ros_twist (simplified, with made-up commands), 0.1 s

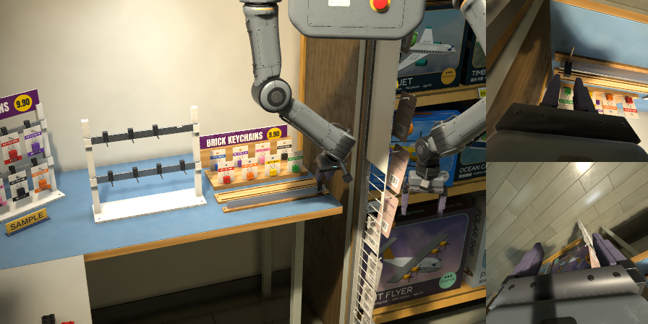R 50 -240 100, 0 0 -100, 0 100 0, 94. L 286 64 75, 50 27 -82, -46 89 0, 28. Base. Camera -1506 30 992, 89 16 -44, 17 -99 -1

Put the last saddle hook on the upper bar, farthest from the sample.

right_twist: {linear: {x: 0.000, y: 0.000, z: 0.000}, angular: {x: 0.00, y: 0.00, z: 0.00}}
right_gripper: {position: 0.094}
left_twist: {linear: {x: 0.049, y: 0.025, z: -0.091}, angular: {x: -0.03, y: -0.08, z: 0.08}}
left_gripper: {position: 0.028}
cmd_vel: {linear: {x: 0.000, y: 0.000}, angular: {z: 0.00}}
